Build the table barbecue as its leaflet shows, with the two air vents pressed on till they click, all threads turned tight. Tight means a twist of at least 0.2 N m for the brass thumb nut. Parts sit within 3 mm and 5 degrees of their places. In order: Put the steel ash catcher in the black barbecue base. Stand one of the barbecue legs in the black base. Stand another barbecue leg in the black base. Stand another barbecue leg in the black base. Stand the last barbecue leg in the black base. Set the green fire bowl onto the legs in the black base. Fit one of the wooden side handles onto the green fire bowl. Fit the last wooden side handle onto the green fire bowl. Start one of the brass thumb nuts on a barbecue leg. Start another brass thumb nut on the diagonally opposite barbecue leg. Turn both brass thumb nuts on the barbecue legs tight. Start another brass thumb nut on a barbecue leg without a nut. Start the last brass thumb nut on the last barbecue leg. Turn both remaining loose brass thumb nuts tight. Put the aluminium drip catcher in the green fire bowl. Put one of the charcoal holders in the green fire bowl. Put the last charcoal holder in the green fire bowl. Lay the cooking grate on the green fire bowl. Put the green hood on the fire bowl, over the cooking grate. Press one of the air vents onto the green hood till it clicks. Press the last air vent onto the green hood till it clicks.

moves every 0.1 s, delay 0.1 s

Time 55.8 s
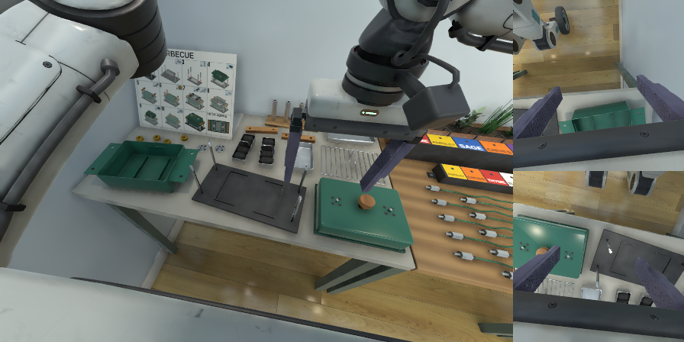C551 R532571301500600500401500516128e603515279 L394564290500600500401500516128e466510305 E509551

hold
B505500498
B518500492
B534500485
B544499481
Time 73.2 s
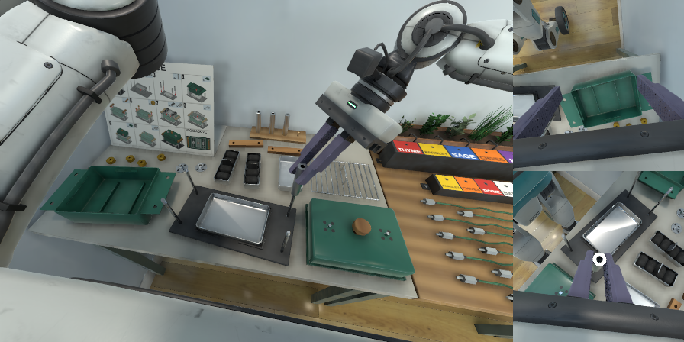C551 R521577309450584480464501593018e612523273 L394564290500600500401500516128e466511305 E509551

R500516500
R500533500
R500542500
R500543500e500515502
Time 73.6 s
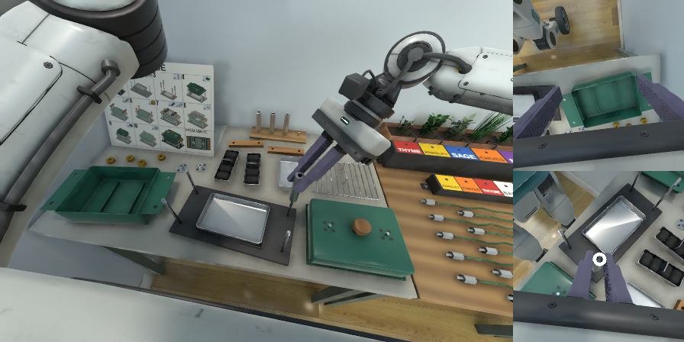C551 R521586309450584480464501593018e612526274 L394564290500600500401500516128e466511305 E509551

R500543500
R500540500
R500531500
R500519500
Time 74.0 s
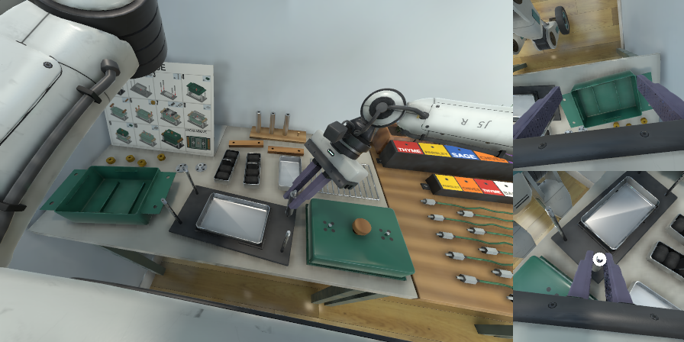C551 R521604308450584480464501593018e612534275 L394564290500600500401500516128e466510305 E509551

R500509500
hold
hold
R500501500500500500514
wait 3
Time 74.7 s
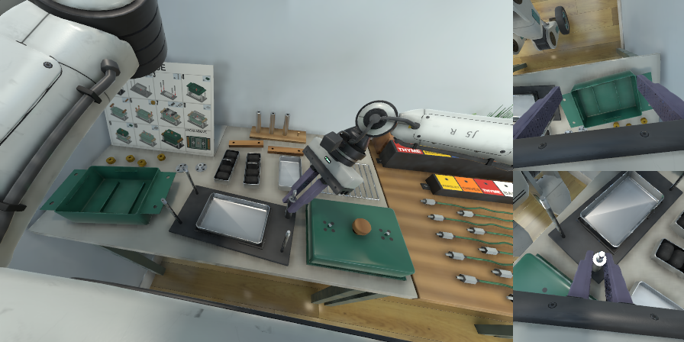C551 R521607309450584480464500593018e611536275 L394564290500600500401500516128e466510305 E509551

hold
R500500500
R500492500
R500478500
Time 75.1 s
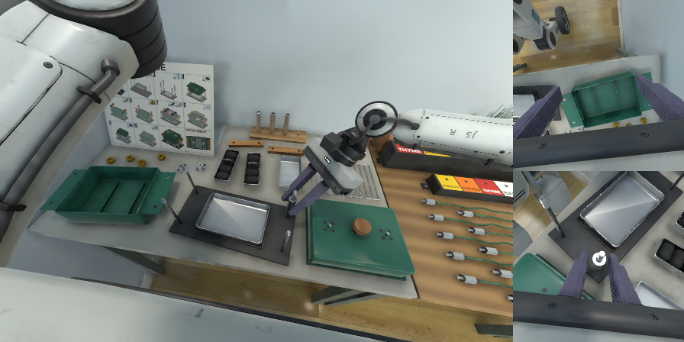C551 R521608309450584480464501593032e611536275 L394564290500600500401500516128e466510305 E509551

R500464502500501500500
R500453505500503500500
R500447512500507500500e500474497
R500446522500512501500e499474497
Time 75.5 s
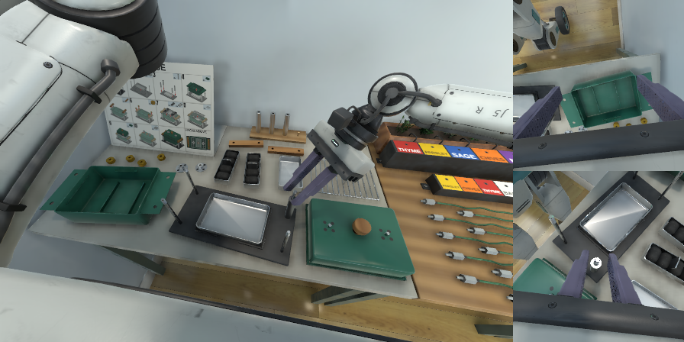C551 R521593310449584481466500594032e612531274 L394564290500600500401500516128e466510305 E509551

R500451534500518501506e496477499
R501461546499525502500e494481501
R501474557500531503500e493485502
R502486563500535503500
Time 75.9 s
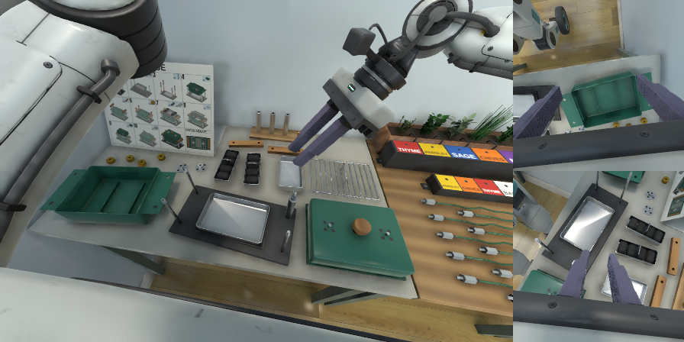C551 R521572324445583495492500600032e611520274 L394564290500600500401500516128e466510305 E509551

R504496566501537502500
R505505567502537502500
R505512566502536502500
R506517565502536502500e474491516
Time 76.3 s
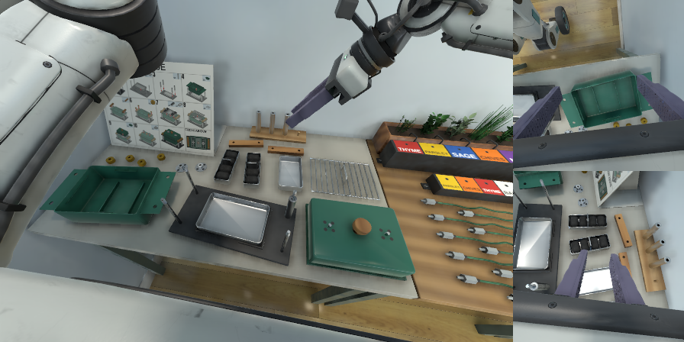C551 R522569352448581525545501589038e605516277 L394563290500600500401500516128e466510305 E509551

R507521563503536501500
R507524561503535501500
R507527559503534501500
R508530557503533500500
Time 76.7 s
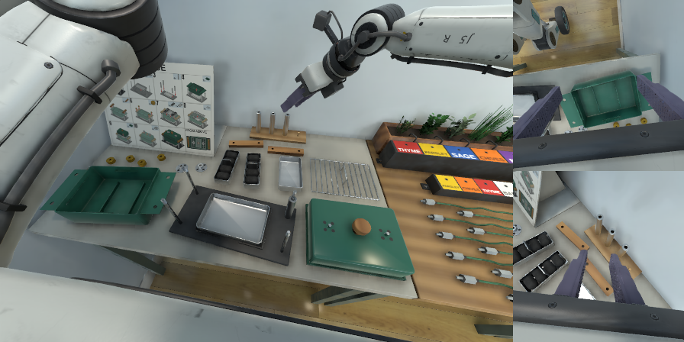C551 R525578379466579551584501554038e591514285 L394564290500600500401500516128e466511305 E509551

R507529549503528500500
R506526537503521499500
R504519522502514499500
R501510509
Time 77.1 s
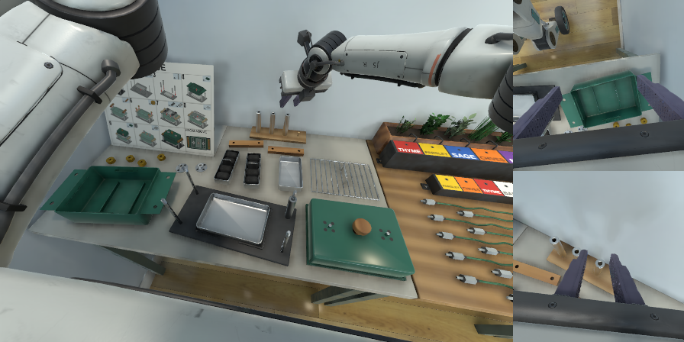C551 R528589400489578562599501516038e570521293 L394564290500600500401500516128e466511305 E509551

R501503502
hold
R500501500501500500500
hold
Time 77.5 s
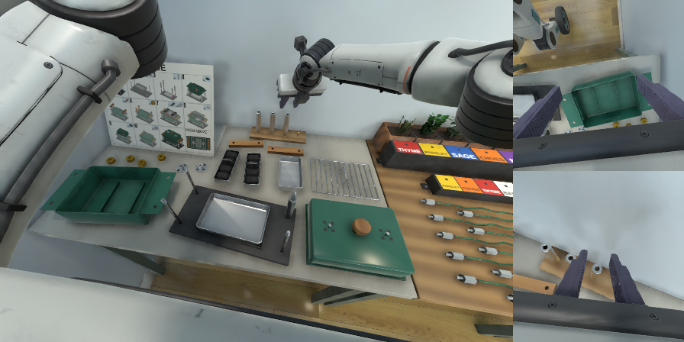C551 R528591403493577563599500511038e566524294 L394564290500600500401500516128e466511305 E509551

hold
hold
R501512499
R501523499
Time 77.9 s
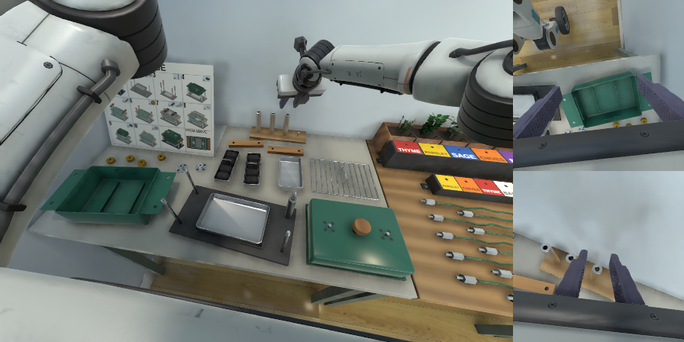C551 R528591403493577564599500511038e566524294 L394564290500600500401500516128e466511305 E509551

R501529499
R500528500
R500523500
R500517500500500500462
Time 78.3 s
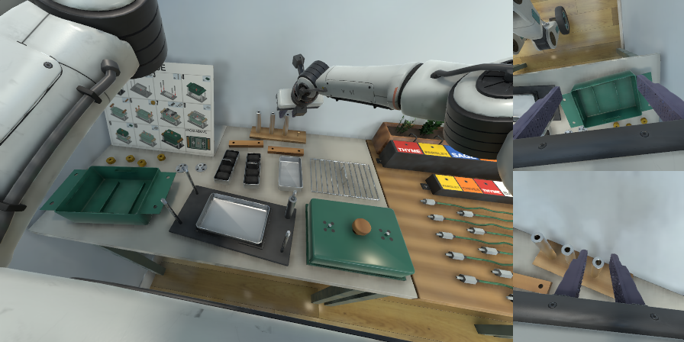C551 R529603402493577564599500511038e566529295 L394564290500600500401500516128e466511305 E509551

R500510500
R500505500
hold
hold
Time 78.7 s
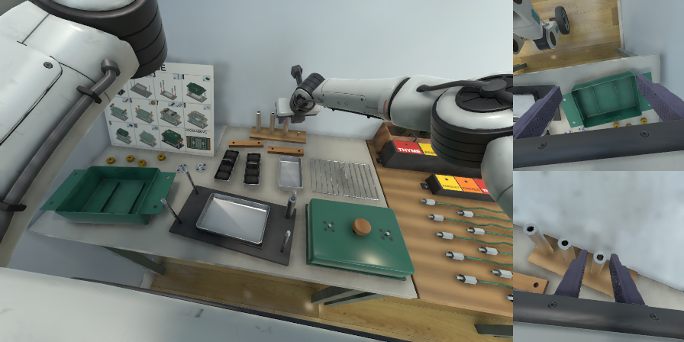C551 R529608402493577564599500511034e565533295 L394564290500600500401500516128e466510305 E509551

hold
hold
hold
R500486499
R499472495500497500500
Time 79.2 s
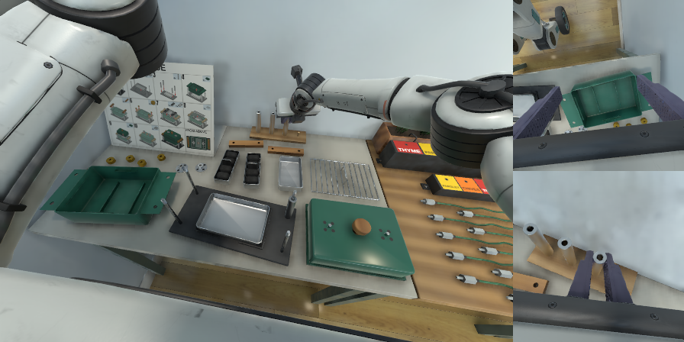C551 R529607402493577564599500511018e565533295 L394564290500600500401500516128e466510305 E509551

R496470480500487500500
R493476463499478500500
R491478450499471500500
R488478442499466500500
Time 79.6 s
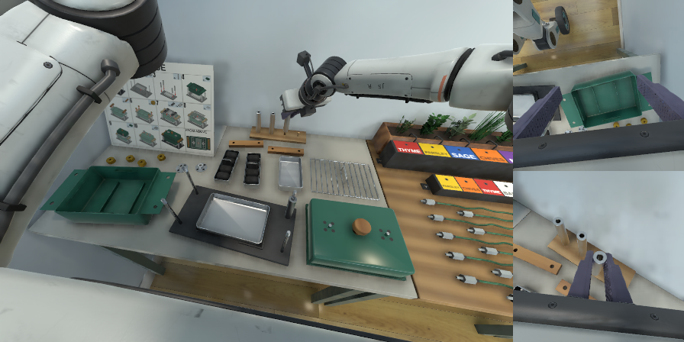C551 R527595391479577561594500533018e577522292 L394564290500600500401500516128e466511305 E509551

R487478438500463500500
R488479436500462501500
R488480435499462501500
R489481435499462500500
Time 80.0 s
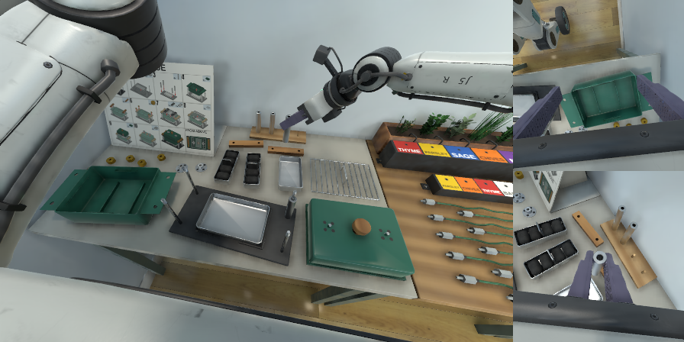C551 R522586364451577542564499577018e601521281 L394564290500600500401500516128e466510305 E509551

R490482434499462500500
R491482433499462500500e514507489
R492483432499462500500e508503493
R492483432499462501500e503504498
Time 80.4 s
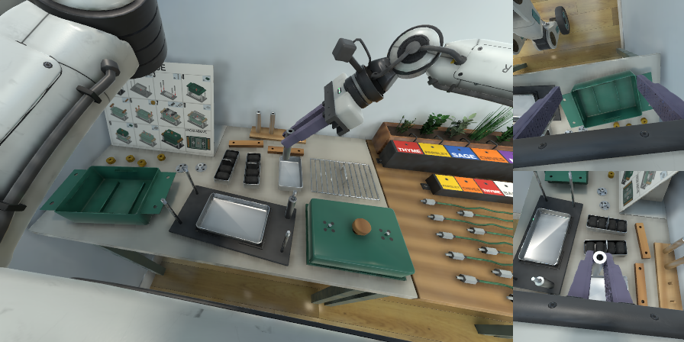C551 R518578336437577509514499599018e611525275 L394564290500600500401500516128e466510305 E509551

R494485432499462501500e499504502
R495486432499461500500e495501505
R496488431499461500500e491499508
R496490432499462500500e488498510
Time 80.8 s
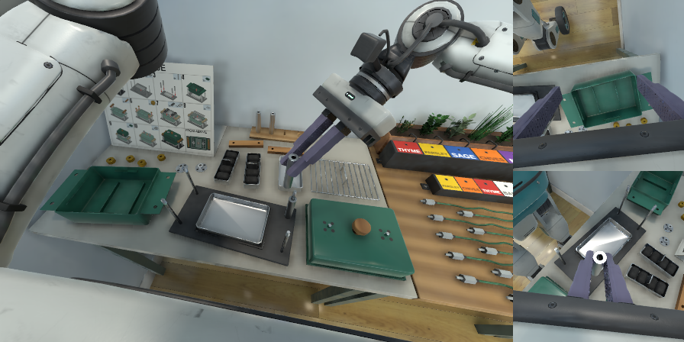C551 R515571307442577474458499591018e611526274 L394564290500600500401500516128e466510305 E509551

R498497443499467500500e487500511
R499504457499474500500
R500506474499485500500
R500503490499494500500
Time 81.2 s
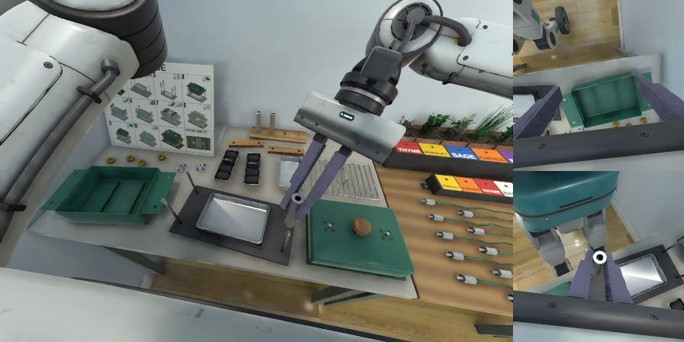C551 R515571285459577451424500565018e607526278 L394564290500600500401500516128e466510305 E509551

R500500498
hold
hold
R500504500
R500509500
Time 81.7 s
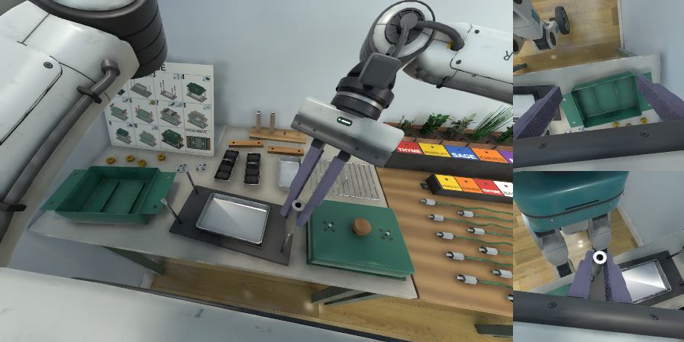C551 R515571283460577450422500563018e606526279 L394564290500600500401500516128e466510305 E509551

R500511500
R500511500
R500508500
R500504500
